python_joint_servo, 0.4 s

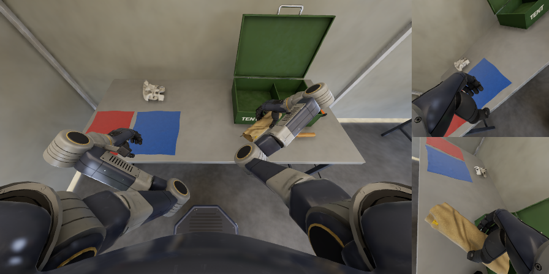R joints -10 48 53 84 0 -110 -80, 530 -278 209, 1 -1 -100, 69 72 0, 51, tips 17 3 124, 20 69 125, 4 69 125, -13 67 122, -27 65 109. L joints -36 29 77 132 2 -115 -53, 364 283 236, 0 0 -100, -99 15 0, 43, tips 15 -18 124, 21 -76 125, 4 -76 125, -13 -77 121, -28 -79 110. Torso joints 656. Base. Head 0 57. Camera 104 0 724, 54 0 -84, 0 -100 0
right.servo_j([-0.176, 0.839, 0.917, 1.474, 0.002, -1.926, -1.394])
right.gripper.move(0.051)
right.move_thumb(0.017, 0.003, 0.124)
right.move_index(0.020, 0.069, 0.125)
right.move_middle(0.004, 0.069, 0.125)
right.move_ring(-0.013, 0.067, 0.122)
right.move_little(-0.027, 0.065, 0.109)
left.servo_j([-0.622, 0.500, 1.343, 2.305, 0.027, -2.011, -0.927])
left.gripper.move(0.043)
left.move_thumb(0.015, -0.018, 0.124)
left.move_index(0.021, -0.076, 0.125)
left.move_middle(0.004, -0.076, 0.125)
left.move_ring(-0.013, -0.077, 0.121)
left.move_little(-0.028, -0.079, 0.110)
torso.move(0.656)
base.move(0.000, 0.000, 0.000)
head.move(0.000, 0.996)

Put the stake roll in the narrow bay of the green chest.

right.servo_j([-0.005, 0.953, 0.942, 1.308, -0.080, -2.011, -1.634])
right.gripper.move(0.015)
right.move_thumb(0.015, 0.025, 0.124)
right.move_index(0.021, 0.064, 0.126)
right.move_middle(0.004, 0.063, 0.126)
right.move_ring(-0.013, 0.063, 0.121)
right.move_little(-0.027, 0.061, 0.109)
left.servo_j([-0.622, 0.501, 1.340, 2.305, 0.025, -2.012, -0.927])
left.move_index(0.021, -0.075, 0.125)
left.move_little(-0.027, -0.078, 0.110)
head.move(0.003, 0.994)
